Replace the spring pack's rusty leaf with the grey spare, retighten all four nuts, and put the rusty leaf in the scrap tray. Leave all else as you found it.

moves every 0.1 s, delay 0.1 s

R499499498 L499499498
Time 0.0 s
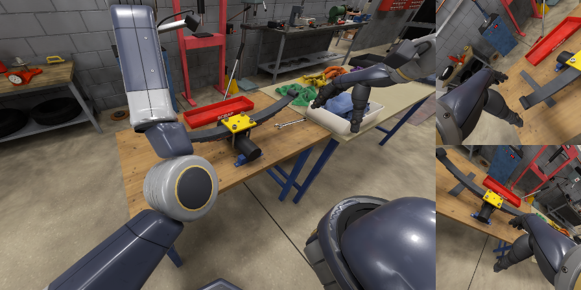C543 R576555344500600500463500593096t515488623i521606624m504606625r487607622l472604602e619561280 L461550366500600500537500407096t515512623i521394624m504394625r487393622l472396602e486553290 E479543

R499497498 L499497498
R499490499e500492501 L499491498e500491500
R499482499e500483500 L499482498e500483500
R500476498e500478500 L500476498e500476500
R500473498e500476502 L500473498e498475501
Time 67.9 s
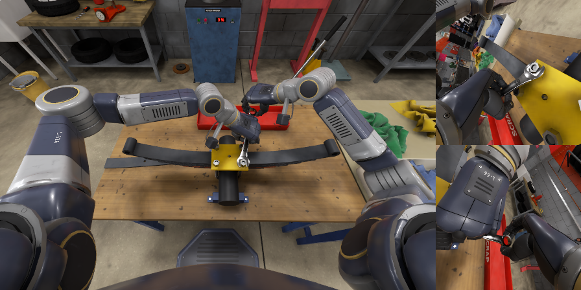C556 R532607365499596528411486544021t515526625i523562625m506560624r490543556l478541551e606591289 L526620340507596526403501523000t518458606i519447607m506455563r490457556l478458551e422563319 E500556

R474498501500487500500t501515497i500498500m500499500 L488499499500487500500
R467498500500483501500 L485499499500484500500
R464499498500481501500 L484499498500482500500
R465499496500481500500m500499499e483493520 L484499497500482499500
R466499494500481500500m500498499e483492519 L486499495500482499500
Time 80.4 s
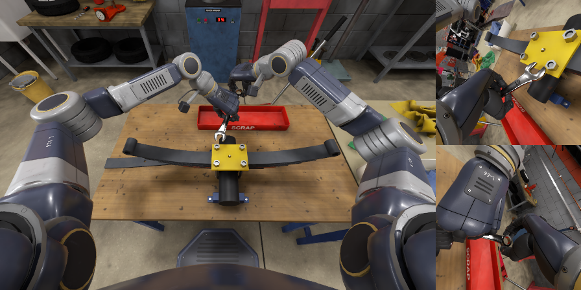C556 R523600383505596528423486563021t515527625i523563625m507562625r490543556l478541551e598576306 L511613361514596524410502544000t518458606i519447607m506455563r490457556l478458551e421566318 E500556

R506499497500507500500e503497499 L500500500500507500500
R502499498500503500500
hold
hold
L500499498
hold
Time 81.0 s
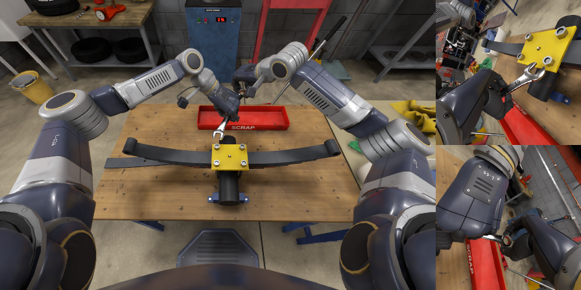C556 R525600383507596527428486568021t515527625i523563625m507562625r490543556l478541551e599575305 L512613361515596523413502550000t518458606i519447607m506455563r490457556l478458551e422566318 E500556

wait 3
R500499499
hold
hold
R500506499500499500500 L500505499
R499512499499499500500 L500511499500499500500
R499513497499499500500 L500512496
R499509494 L499509493
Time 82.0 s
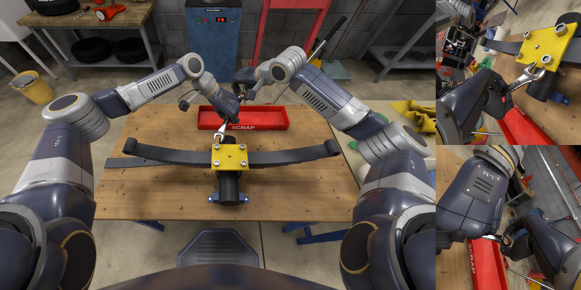C556 R525603383507596526427487567021t515527625i523563625m507562625r490543556l478541551e599576305 L512616361515596523413502549000t518458606i519447607m506455563r490457556l478458551e423567318 E500556

R499504492 L499505492
R499501493 L498501493
R497500496 L497499496
R495500500 L496499499500499500500e498496500
R490500503500496500500 L493499501500496500500
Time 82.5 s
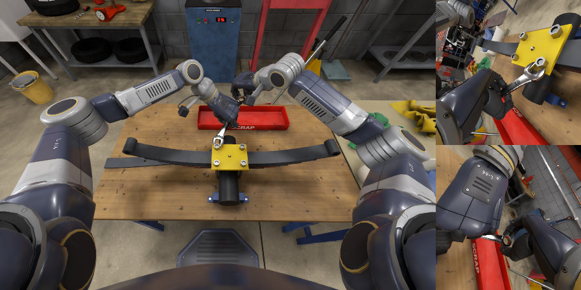C556 R524605381507596527427487567021t515527624i523563625m507562625r490543556l478541551e599579304 L511619359515596523413502549000t518458606i519447607m506455563r490457556l478458551e420569317 E500556

R486499505500492500500 L491498502500493500500
R484499504500491500500 L491499501500491500500
R484499503501491500500t501510498i500493498m499497499 L492499499500491500500
R484499502501491500500t501511497e491496508 L492499499500491500500
R486499501500492500500 L493499498500491500500
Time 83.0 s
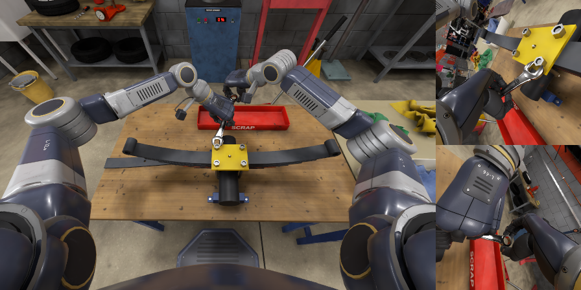C556 R515605384502596528417487554021t515527624i524563625m506562625r490543556l478541551e595577308 L506618360511596525406502534000t518458606i519447607m506455563r490457556l478458551e415567315 E500556

R491499499500494500500t501508499i499495499m500499500 L496499497500494500500
R497500497 L499500496500497500500
R500501494500499500500 L501500494
R501500493i499494498m500498499 L501500493
R501500495 L501500495
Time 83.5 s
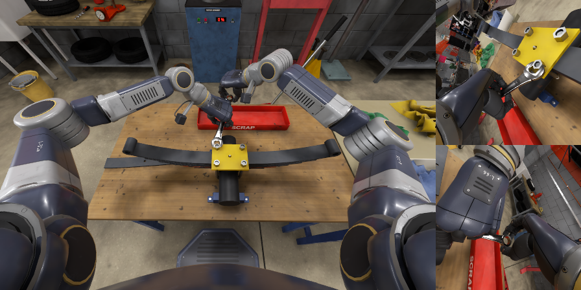C556 R513606382501596528414487549021t515527625i524563625m506562625r490543556l478541551e594577309 L505619358509596525404502528000t518458606i519447607m506455563r490457556l478458551e412567313 E500556

hold
hold
R500499499
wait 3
L501499499
hold
hold
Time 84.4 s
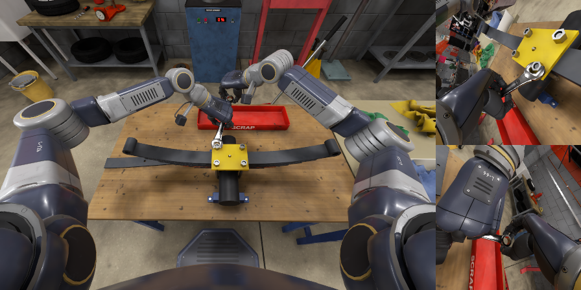C556 R513606382501596527414487549021t515527625i524563625m506562625r490543556l478541551e594578308 L506619358509596525404502528000t518458606i519447607m506455563r490457556l478458551e412567313 E500556

hold
R500500496 L500499496
R499500494500499500500 L500499494500499500500
R493500496500496500500 L497500495500496500500
R487499500500492500500 L494499498500493500500e492494496
R485500502500491500500 L493499499500491500500
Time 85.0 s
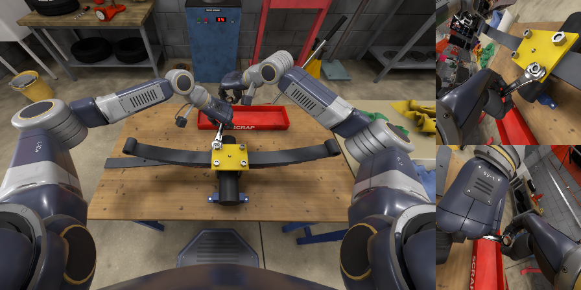C556 R512606381500596527413487547021t515527625i524563625m506562625r490543556l478541551e594578308 L505619356509596525403502526000t518458606i519447607m506455563r490457556l478458551e411567313 E500556

R482499501501490500500t501511497m501500500 L492499500501490500500
R475499501501487501500t502515496i499499500m500499499 L488499500500487500500
R467499501500483501500t502517496m500498499 L485499500500483500500
R464499499500481500500 L484499499500482500500e488484493
R464498496500481500500 L485498497500482500500e490482494
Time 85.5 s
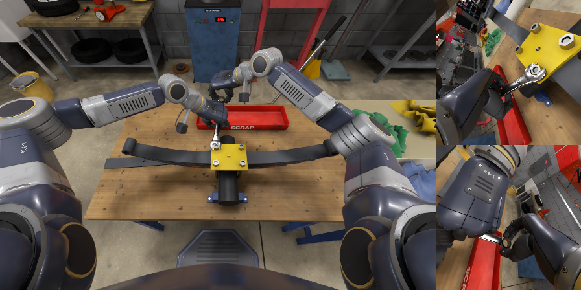C556 R500607382493596526403487522022t515523625i523560624m506560624r490543556l478541551e582578315 L499620357501596527400501499000t518458606i519447607m506455563r490457556l478458551e403561309 E500556

R466498494500482501500i500498500 L486499496500482500500e492481495
R468498492501482501500i500497499 L487499495500482500500e493482495
R471499490501481500500i499494498m500497499 L487499494500482500500e494485495
R472499488500482500500t502512497 L488499493500482500500e494490495
R473500487500482500500 L489499492500482500500e496497496
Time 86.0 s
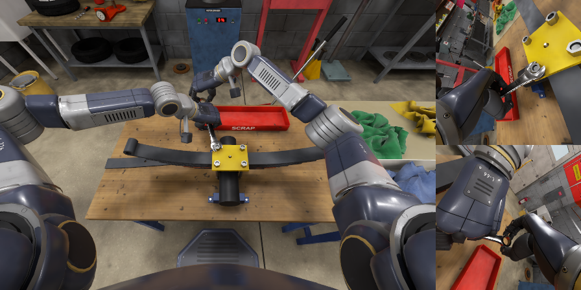C556 R483607379484596523402487487021t515527625i523563625m506561624r490543556l478541551e567576320 L491620355492596526406501465000t518458606i519447607m506455563r490457556l478458551e400552306 E500556

R477499487500484500500t502510498i499494498 L490499493500483500500e497502497
Rt502511497
R502498499500501501500t502512497 L502498500500500500500
R506498502t501510498m500498499 L504498501500503500500
Rt501508499i499495499
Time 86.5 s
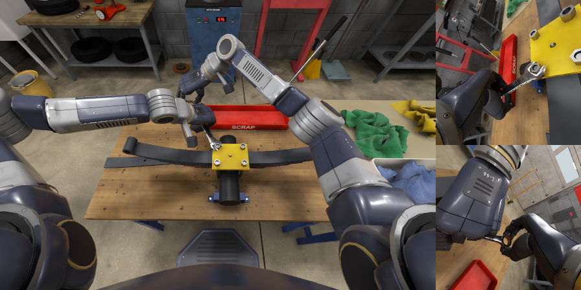C556 R476605376480596520405486472021t515527625i523563625m506561624r490543556l478541551e562574321 L488618353488596524413502450000t518458606i519447607m506455563r490457556l478458551e399551305 E500556

R499499500 L500499500
R497499501t501509498m500499500 L498499501
R497498502 L497498502e500496500
R496498503 L496498503e501495500
R496497504 L495497504
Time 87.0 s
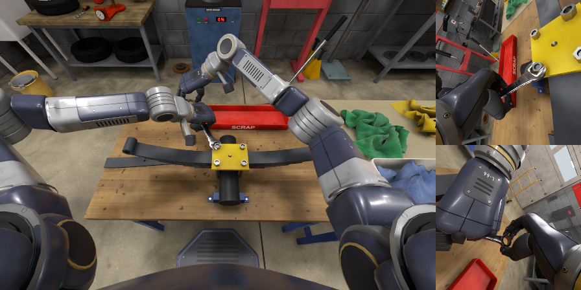C556 R475606377480596519405486472021t515526625i523563625m506561625r490543556l478541551e559573322 L487619355488596524413502451000t518458606i519447607m506455563r490457556l478458551e399551304 E500556

R495495505 L495495504
R494492506 L494492505
R494490505 L494489505
R496486503 L496486503
R499485500500501500500 L498485500
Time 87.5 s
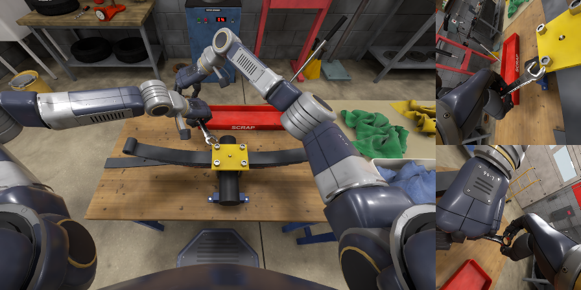C556 R472602380480596519405486472021t515526625i523563625m506561625r490543556l478541551e553569323 L484615358489596524413502451000t518458606i519447607m506455563r490457556l478458551e397548302 E500556

R502494495498505499500 L499492493498504500500
R505505491496509499500e513505499 L499501486496509500500
R508512488495512499500e521510497 L497506481494512499500
R509513485493515499500e522513496 L496507478493514499500
R510515482492516499500e523513495 L496508476492516499500
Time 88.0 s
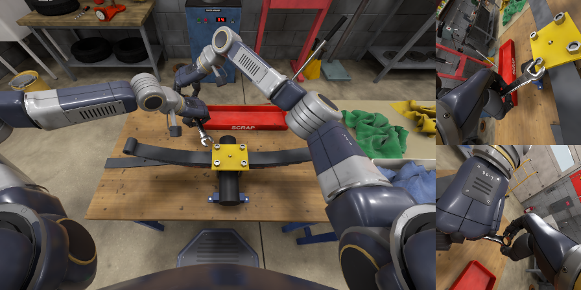C556 R474603377485598516402487488021t515527625i523563625m506561625r490543556l478541551e562572322 L482614352492598519407500464000t518458606i519447607m506455563r490457556l478458551e393550298 E500556

R510515481492516499500m500497499 L496508475492516499500
R510515480492515499500 L496508476492516499500e495517495
R510515480492515499500t502510498i499494498 L496507477492515499500
R509513482494513500500t501509498 L497506480493513499500
R507509485495510500500t501510498 L498504484495510500500
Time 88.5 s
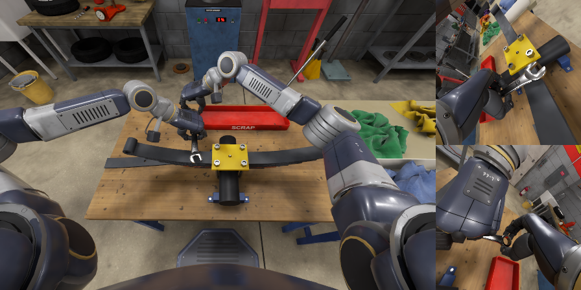C556 R479612366490599505402489519021t515527625i523563625m506561625r490543556l478541551e574578318 L480619339499600505400499493000t518458606i519447607m506455563r490457556l478458551e390560295 E500556

R504505491t501508498i500495498m500498499 L499502491497506500500
R502502496499502499500
hold
R501498499500500500500i499495499
hold
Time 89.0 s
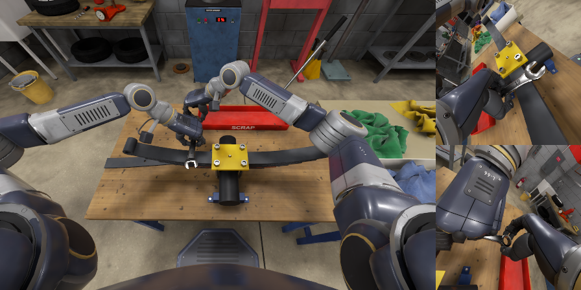C556 R480614363491600502404490527021t515526625i524563625m506561624r490543556l478541551e575579317 L479620336499600502400499501000t518458606i519447607m506455563r490457556l478458551e390561295 E500556

R501499499
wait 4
L501499498
hold
hold
hold
R501505499 L500504499
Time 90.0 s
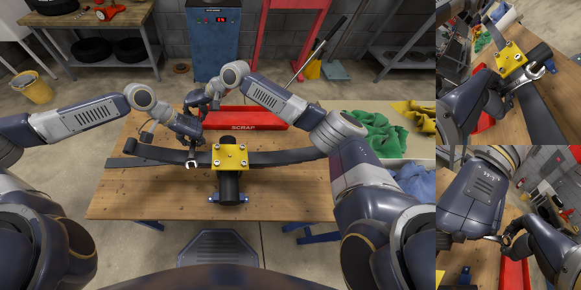C556 R480614363490600502404490526021t515527625i524563625m506561624r490543556l478541551e575579317 L479620336499600502400499500000t518458606i519447607m506455563r490457556l478458551e390561295 E500556

R501510499 L500509499501501500500
R502511499 L501511499
R502510498 L501511499e502503502
R501510498501501500500 L501510499500500501500
R501509499e501502499 L500508499
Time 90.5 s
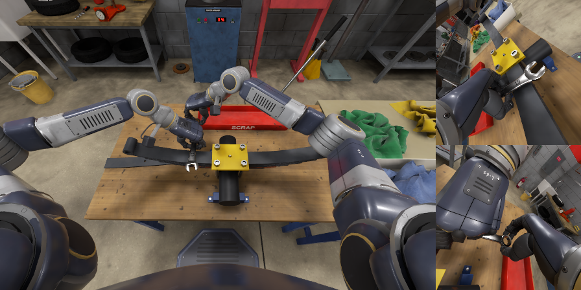C556 R481619363490600502404490527021t515527625i524563625m506561624r490543556l478541551e576582316 L479626336499600502400499501000t518458606i519447607m506455563r490457556l478458551e391563295 E500556

R501505499 L501505498
L501501499
hold
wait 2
Lt500500499i500499499m500500503r500501502l500501501
Lt499510501i498490501m500501506r500501503l501501503
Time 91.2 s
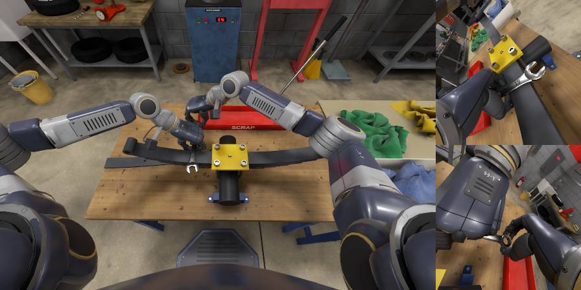C556 R481621363490599503404490527021t515526625i524563625m506561624r490543556l478541551e576582316 L479628336498600502400498501000t518458606i519447607m506455563r490457556l478458551e391564296 E500556

Lt499517501i498483501m500501509r500502508l501502507
Lt499517501m500501507r500501505l501501505
Lt500512501i499491500m500500506
Lt500505500m500500505r500500502l500500502
hold
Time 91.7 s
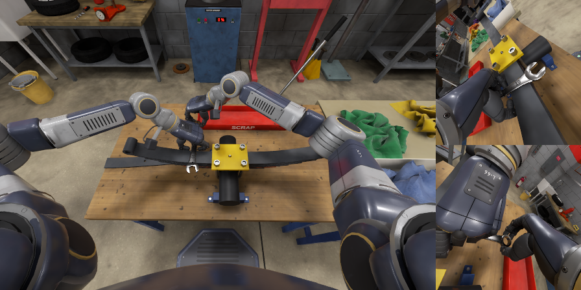C556 R481621364490599503404490527021t515526625i524563625m506561624r490543556l478541551e576582316 L479627336499600502400498501018t517476607i517430608m506457572r490459563l479460557e391564296 E500556

L500500499m500499505r500500502
L501496499r500500502l500500501
L502491498m499499504
R501499496 L502490496m499500501
R501499493 L501491494m500500498
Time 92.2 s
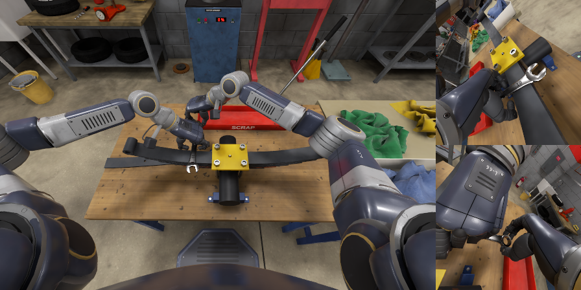C556 R481621363490599503404490527021t515526625i524563625m506561624r490543556l478541551e576582316 L480625335498600502400498501019t517477607i517430608m506456577r490459566l478460559e391563295 E500556

R500499489 L501493490499500501500
R500499486 L501496486
R501499485 L501499485499499501500m500500499
R501499487 L501500487e498495498
R500499492 L501499492499500500500
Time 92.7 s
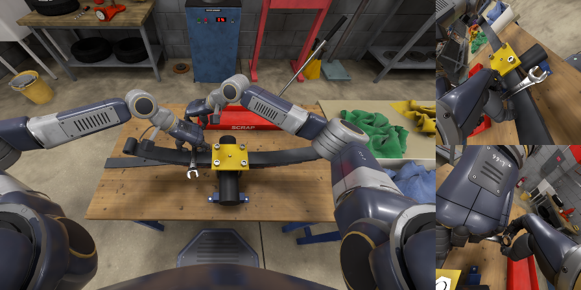C556 R481621357490599503404490527021t515526625i524563625m506561624r490543556l478541551e579584314 L480623329497600501400497501019t517477607i517430608m506456575r490459566l478460559e389560294 E500556

hold
hold
hold
Rt502506499i499496499r500500501
Rt501502500i500499500m500499500r500500501
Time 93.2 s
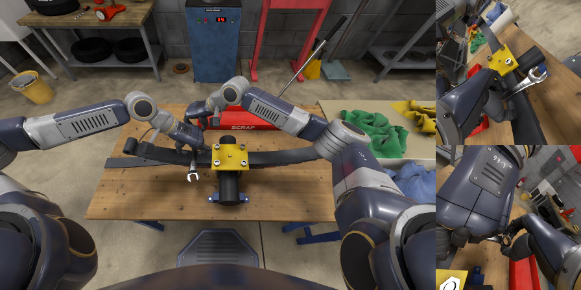C556 R481621356490599503404490527021t515526625i524563625m506561624r490543556l478541551e579584314 L480622328497600500400497501019t517477607i517430608m506456574r490459566l478460559e389560294 E500556

Rt500499500i500501500m500501500r500500499
Rt500498500i500502500m500502500r500500499
Rt500497500i500504500m500504500
Rt500496500i500505500m500505500
Rt500496499i500507500m500509500r500500503l500500503
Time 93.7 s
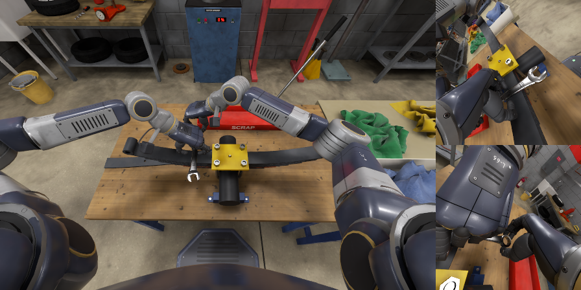C556 R481621356490599503404490527028t514523625i524567625m506565625r490543556l478541551e579584314 L480622328497600500400497501019t517477607i517430608m506456574r490459566l478460559e389560294 E500556

Rt500497500r500499504l500499503
Rt501499500i500504500m500505501r500498507l501498506
Rr500499504
Rr500501504l500500503
Rr500500502l500500502
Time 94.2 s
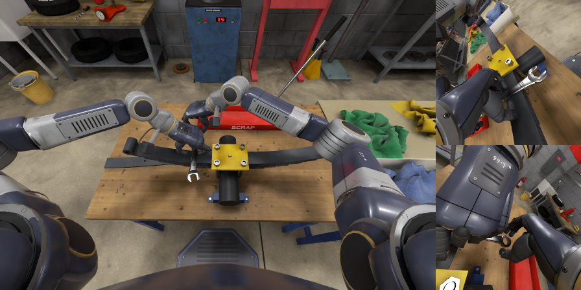C556 R481621356490599503404490527038t515520625i524573625m506573625r490541563l479539557e579584314 L480622328497600500400497501019t517477607i517430608m506456574r490459566l478460559e389560294 E500556

Rr500500502l500500502
hold
R501499498r500499501
Rr500499501
R501498499
R503491498r500499501
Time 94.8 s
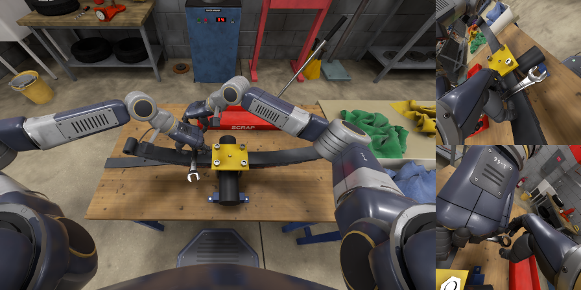C556 R481621356490599503404490527038t515520625i524573625m506573626r490541565l478539559e579584314 L480622328497600500400497501019t517477607i517430608m506456574r490459566l478460559e389560294 E500556

R508484497r500500501
R522482493500502500500e519492495
R536483488499503499500e531493488
R545486484499503498500e535497482
R548489484499503498500e535500478
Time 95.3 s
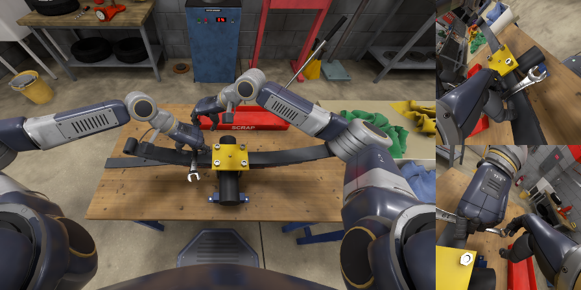C556 R495613352492600503405491531038t515520625i524573625m506573626r490540566l478539559e591581309 L480623328497600500400497501019t517477607i517430608m506456574r490459566l478460559e389560294 E500556

R549491484499503498500e535501474
R549492484499503498500e533501472 L500500499
R549492483499503498500e531500470
R549493484499503498500e529501467
R549493484499503498500e526499466
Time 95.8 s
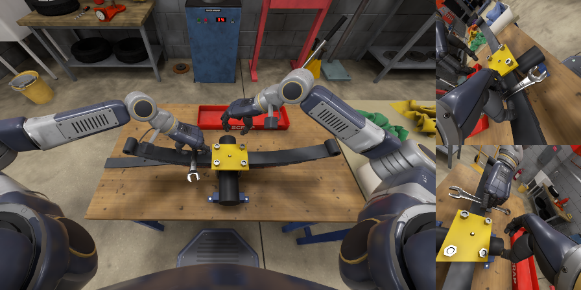C556 R519608344495600502407494536038t515520625i524573625m506573626r490540566l478539559e607581296 L480623328497600500400497501019t517477607i517430608m506456574r490459566l478460559e389560294 E500556

R549493484499503498500
R549492484499503497500
R547492484498502497500
R543493485498502498500e514498469
R537494488499502499500e511497472
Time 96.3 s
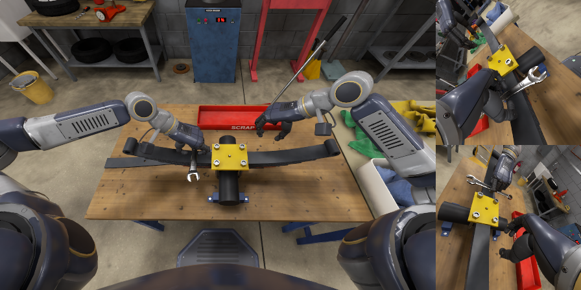C556 R548604335499600500409499542038t515520625i524573625m506573626r490540566l478539559e620582272 L480623328497600500400497501019t517477607i517430608m506456574r490459566l478460559e389560294 E500556

R522497493
R507499497500501499500
hold
hold
R500499499
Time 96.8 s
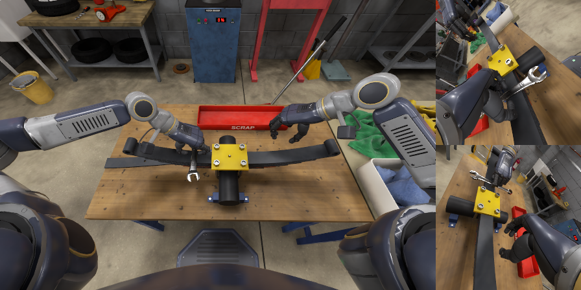C556 R554604333500600500410500543038t515520625i524573625m506572626r490540566l478539559e622581268 L480623329497600500400497501019t517477607i517430608m506456574r490459566l478460559e389560294 E500556

hold
Lt500499500i500501500
L502501499500498500500
L503503499500497500500
L502502498
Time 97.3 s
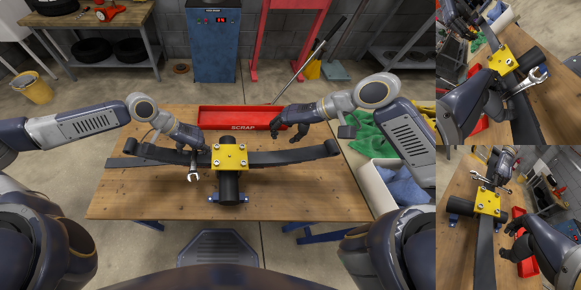C556 R554604333500600500410500543038t515520625i524573625m506572626r490540566l478539559e622581268 L481624329497600500400497498018t517476607i517430608m506456574r490459566l478460559e389560294 E500556

L501500498
hold
hold
Lt500496500i500504500
Li500505500
Lt500496500i500505500
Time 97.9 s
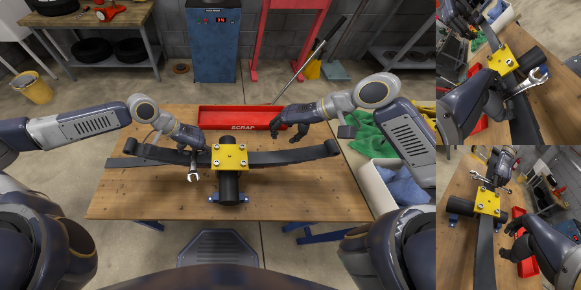C556 R554604333500600500410500543038t515520625i524573625m506572626r490540566l478539559e622581268 L481624328497600500400497498014t517474607i517433608m506456574r490459566l478460559e389560294 E500556

Li501505500
Lt501498500i501505500
Lt501498500i501505500
Lt500497500i500505500
Lt500497500i500501500
